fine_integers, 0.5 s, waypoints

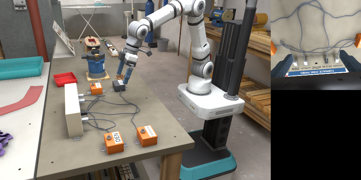R 623 168 1017, 35 0 -94, 2 100 1, 110. Base. Camera 859 1077 1414, -28 -85 -45, -95 32 0
62259,16846,101685,281,27859,41,11000,0,0,0

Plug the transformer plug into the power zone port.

62102,16755,101763,257,27880,99,11000,-20,1,0
